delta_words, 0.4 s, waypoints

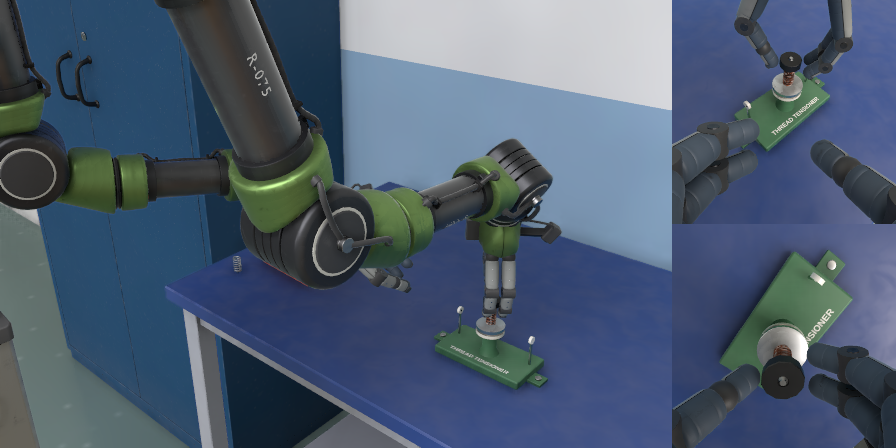R 215 600 965, -1 100 -1, -4 -1 -100, 31, tips 0 -25 145, 12 23 146, -12 23 146. L 76 556 971, 79 62 -1, -1 0 -100, 34, tips 0 26 146, 12 -25 146, -12 -25 146. Base. Camera 708, -1 44 90, 100 3 0

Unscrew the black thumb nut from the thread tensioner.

R away 1 tipaway 1 cw 21 tipright 1 close 5t500502500i500499500m500498501 L right 0 open 1t500499499i500499500m500499500 B500500500
